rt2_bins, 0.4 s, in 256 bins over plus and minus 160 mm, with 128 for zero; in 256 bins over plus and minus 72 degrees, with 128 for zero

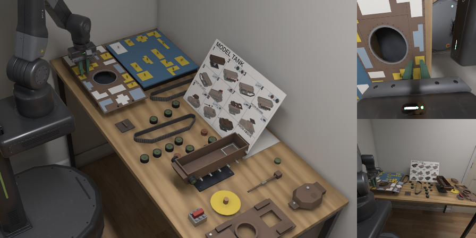R 313 82 895, 0 0 -100, -100 1 0, 17. Base. Camera -302 -1422 2102, 44 58 -68, 82 -56 5

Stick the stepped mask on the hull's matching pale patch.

0 198 115 133 128 128 128 216 128 128 128
